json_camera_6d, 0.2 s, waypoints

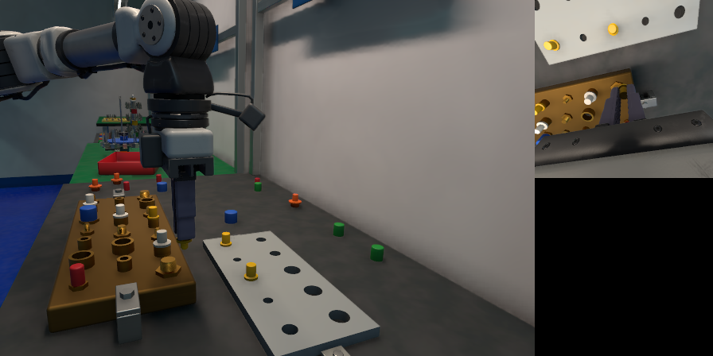R -102 59 426, -2 97 22, 41 21 -89, 12. Base. Camera 256, 3 -97 -23
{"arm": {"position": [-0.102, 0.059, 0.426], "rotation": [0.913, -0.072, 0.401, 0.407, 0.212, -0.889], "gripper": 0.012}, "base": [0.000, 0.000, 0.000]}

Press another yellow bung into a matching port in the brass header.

{"arm": {"position": [-0.146, 0.055, 0.432], "rotation": [0.913, -0.065, 0.402, 0.407, 0.211, -0.889], "gripper": 0.000}, "base": [0.000, 0.000, 0.000]}
